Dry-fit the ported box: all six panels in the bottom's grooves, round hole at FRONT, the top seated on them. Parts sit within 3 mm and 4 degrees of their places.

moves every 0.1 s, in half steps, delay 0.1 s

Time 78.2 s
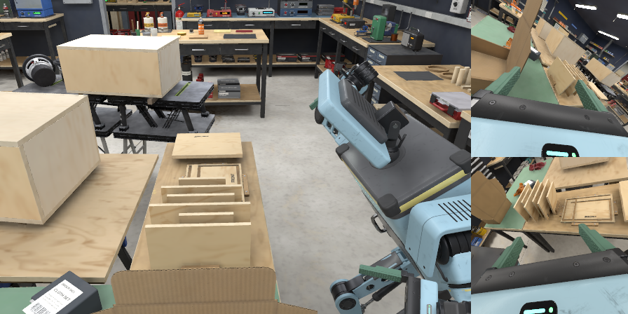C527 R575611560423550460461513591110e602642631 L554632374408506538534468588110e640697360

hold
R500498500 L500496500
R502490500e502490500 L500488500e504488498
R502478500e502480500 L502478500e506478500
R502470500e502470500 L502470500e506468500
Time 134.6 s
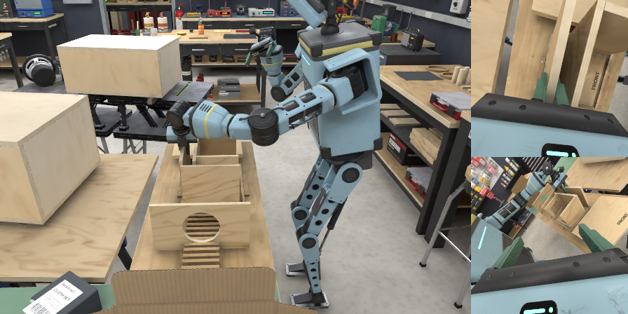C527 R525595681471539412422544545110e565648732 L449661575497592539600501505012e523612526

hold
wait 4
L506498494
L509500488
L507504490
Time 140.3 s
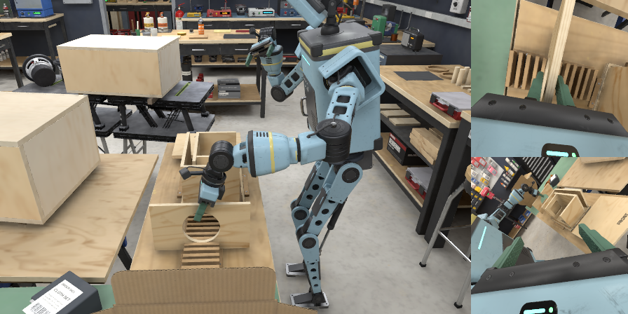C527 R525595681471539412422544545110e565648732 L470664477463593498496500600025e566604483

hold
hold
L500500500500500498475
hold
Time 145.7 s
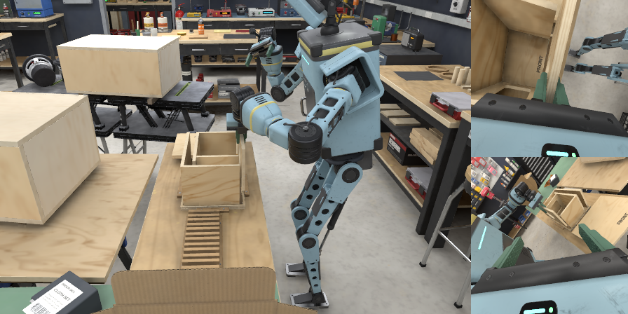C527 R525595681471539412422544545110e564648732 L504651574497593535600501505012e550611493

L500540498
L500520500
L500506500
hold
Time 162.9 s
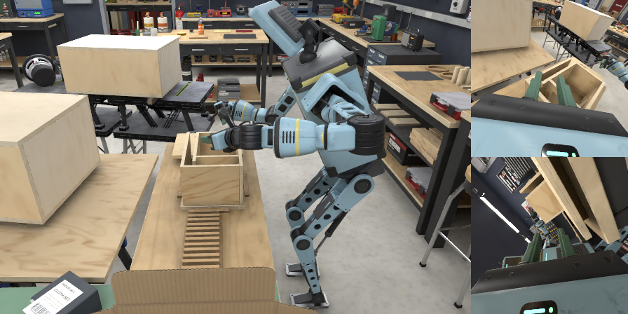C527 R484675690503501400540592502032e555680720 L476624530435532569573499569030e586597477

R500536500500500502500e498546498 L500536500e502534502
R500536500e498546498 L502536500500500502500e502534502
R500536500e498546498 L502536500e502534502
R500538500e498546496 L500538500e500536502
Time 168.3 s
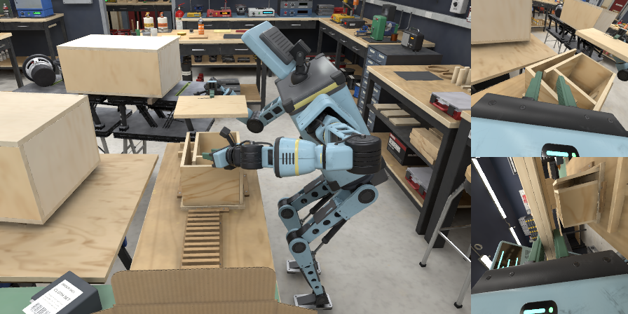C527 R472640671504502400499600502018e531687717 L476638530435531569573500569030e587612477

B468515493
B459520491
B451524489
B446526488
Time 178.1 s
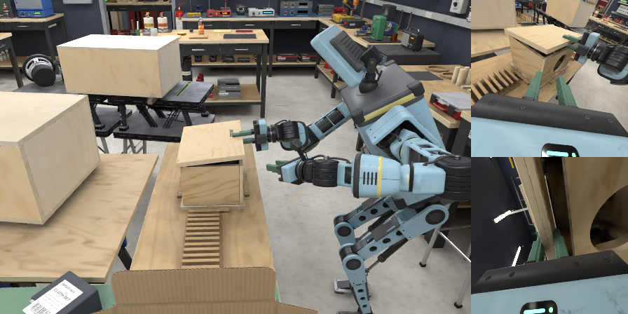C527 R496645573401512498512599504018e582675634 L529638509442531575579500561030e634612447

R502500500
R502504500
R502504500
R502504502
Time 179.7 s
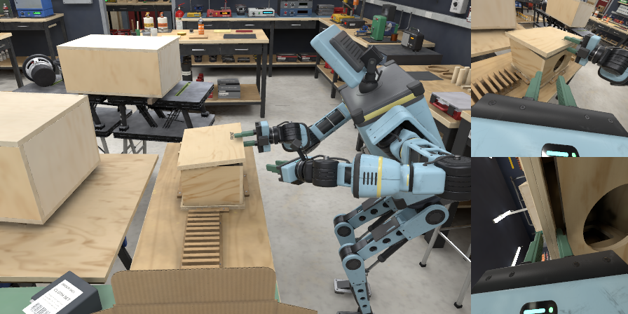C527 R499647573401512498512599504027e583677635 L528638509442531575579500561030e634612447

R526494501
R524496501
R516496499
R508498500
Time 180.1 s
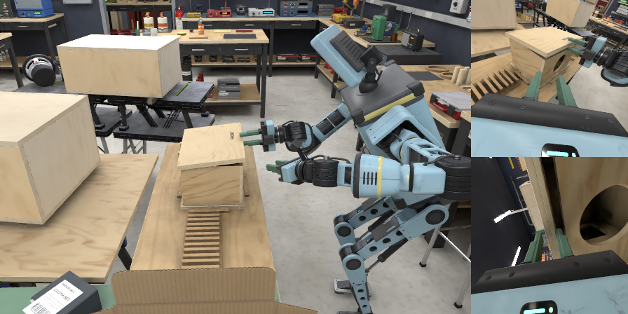C527 R504646573401512498512599504027e584679635 L529638509442531575579500561030e634612447

R502506500
R500514500
R500516500
R502516500
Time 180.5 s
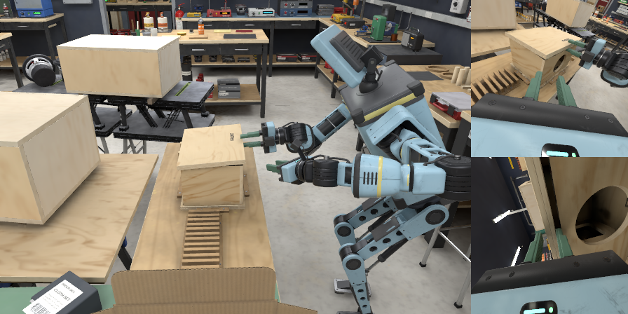C527 R504648573401512498512599504027e585680635 L529638509442531575579500561030e634612447

R502516500
R500514500
R500514500
R500516500
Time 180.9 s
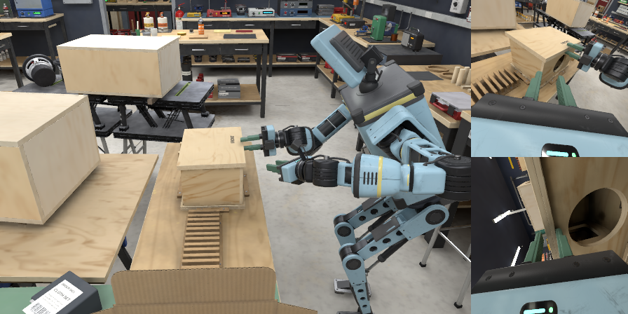C527 R504652573401512498512599504027e586681636 L529638509442531575579500561030e634612447

R500508500
R500504500
hold
hold
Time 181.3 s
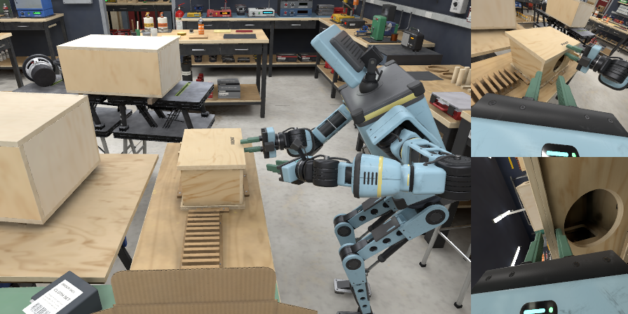C527 R504654573401512498512599504026e587682636 L529638509442531575579500561030e634612447

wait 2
R500502500
R500502502
R498502502
hold
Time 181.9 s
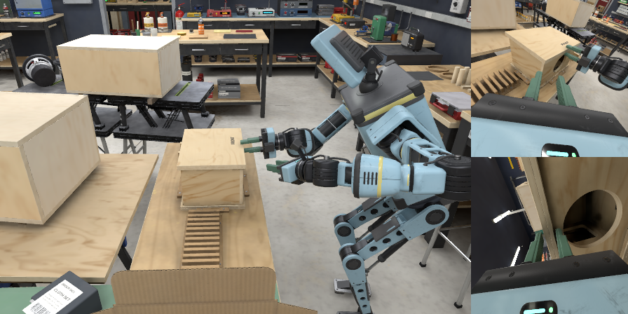C527 R504654573401512498512599505026e587683637 L529638509442531575579500561030e634612447

R500500500
hold
R510498499500500500524
R528496501
R544496502
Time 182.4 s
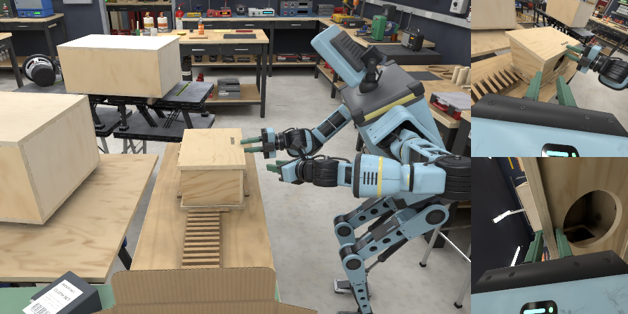C527 R505654573401512498512599504027e587683637 L529638509442531575579500561030e634612447

R554496501e510514505
R552494501
R540494502
R526498501
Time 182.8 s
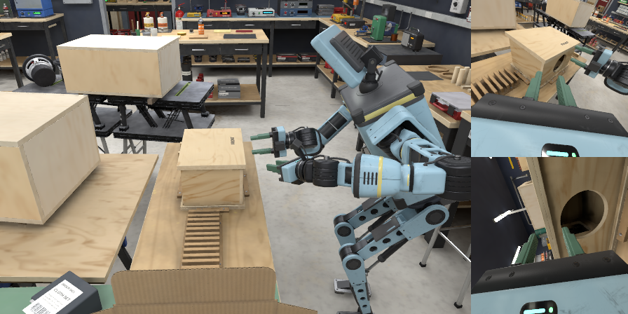C527 R516653573401512498511599504050e589686638 L529638509442531575579500561030e634612447

hold
R502498500
hold
hold
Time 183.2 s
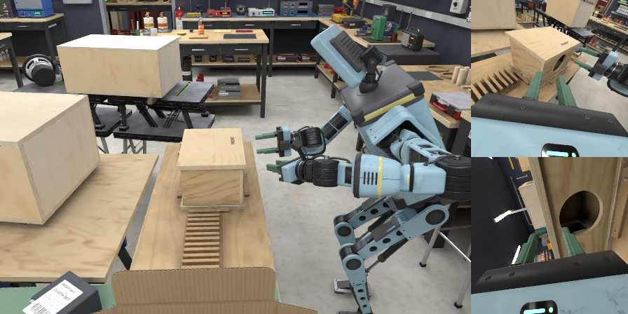C527 R519652574401512498512599505050e591687637 L529638509442531575579500561030e634612447

hold
hold
hold
hold
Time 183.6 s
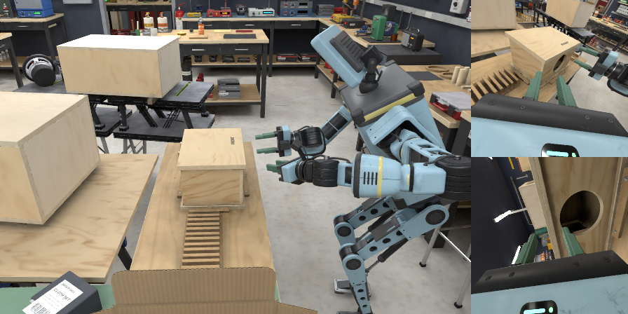C527 R519652574401512498512599504050e590687637 L529638509442531575579500561030e634612447

hold
hold
hold
hold
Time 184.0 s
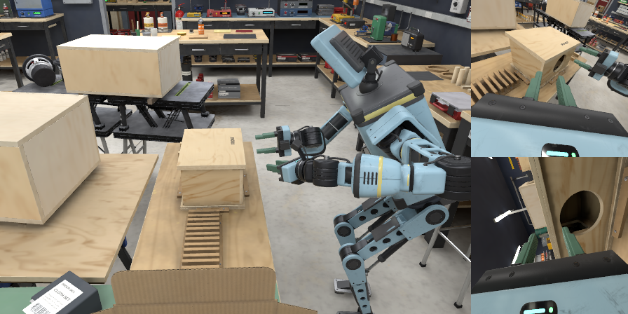C527 R519652573401512498512599504050e590687637 L529638509442531575579500561030e634612447

done
